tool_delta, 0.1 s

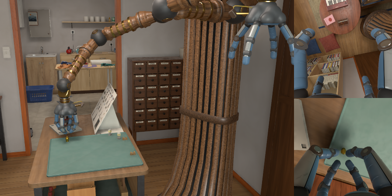R -485 644 1677, 0 100 1, -12 1 -99, 32, tips 0 -28 177, 24 0 177, 0 24 177, -24 0 177. L 392 114 1006, 0 100 0, -72 0 70, 195, tips 0 110 179, 110 0 179, 0 -110 179, -110 0 179. Base. Camera 721, 0 25 97, 100 -1 0

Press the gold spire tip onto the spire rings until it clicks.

R500502517499500500504t500500501i505500502m500504502r496500502 L500500500500500500500 B500500500
